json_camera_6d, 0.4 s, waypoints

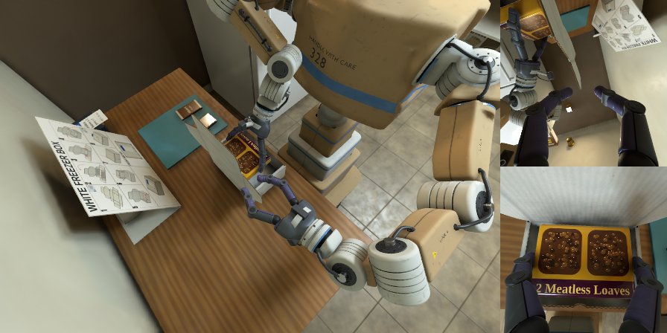R -20 -43 746, -37 72 59, -66 -65 38, 126, tips 0 -80 142, 0 81 142. L 10 44 505, -70 -53 47, -71 51 -48, 34, tips 0 25 146, 0 -25 146. Base. Camera 1574, -8 -45 -89
{"right": {"position": [-0.020, -0.043, 0.746], "rotation": [-0.657, 0.246, -0.713, -0.659, -0.647, 0.384], "gripper": 0.126, "thumb": [0.000, -0.080, 0.142], "index": [0.000, 0.081, 0.142]}, "left": {"position": [0.010, 0.044, 0.505], "rotation": [-0.019, 0.673, 0.739, -0.709, 0.512, -0.485], "gripper": 0.034, "thumb": [0.000, 0.025, 0.146], "index": [0.000, -0.025, 0.146]}, "base": [0.000, 0.000, 0.000]}

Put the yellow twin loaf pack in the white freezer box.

{"right": {"position": [-0.015, -0.014, 0.799], "rotation": [-0.656, 0.246, -0.713, -0.659, -0.647, 0.384], "gripper": 0.126, "thumb": [0.000, -0.050, 0.150], "index": [0.000, 0.037, 0.150]}, "left": {"position": [0.010, 0.045, 0.505], "rotation": [-0.017, 0.674, 0.739, -0.710, 0.512, -0.484], "gripper": 0.034, "thumb": [0.000, 0.025, 0.146], "index": [0.000, -0.025, 0.146]}, "base": [0.000, 0.000, 0.000]}
